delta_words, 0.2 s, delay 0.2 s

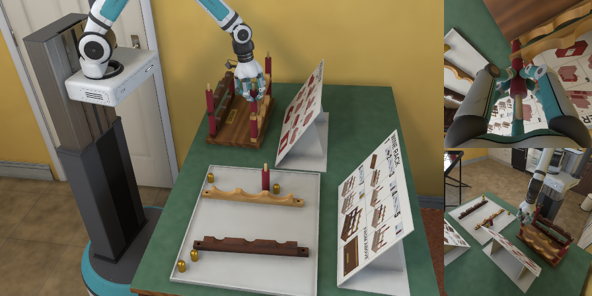R 65 815 1414, 15 98 -10, 98 -16 -11, 21, tips 0 -18 146, 18 -6 145, 11 15 146, -11 15 145, -17 -6 145. Base. Camera 1043, -4 60 80, 100 7 0

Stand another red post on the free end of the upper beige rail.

R down 13 tipaway 0 close 2t500529479i462511467m477467467r523468468l537512468 B500500500
